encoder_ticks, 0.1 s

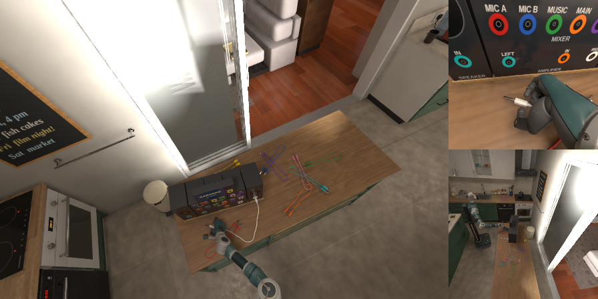R joints 39 70 -59 85 -143 33 -80, 612 -444 853, 43 35 -83, 63 -78 0, 15, tips 17 26 107, 17 68 108, 6 43 74, -10 40 66, -21 39 60. Torso joints 708. Base. Camera 232 -494 2213, 49 -23 -84, -61 -78 -14
2497,2849,1380,3013,419,2419,1143,15,17,26,107,17,68,108,6,43,74,-10,40,66,-21,39,60,708,0,0,2048

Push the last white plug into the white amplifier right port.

2494,2846,1380,3009,414,2417,1146,14,17,26,107,17,68,107,6,44,73,-10,40,66,-21,39,60,708,0,0,2048
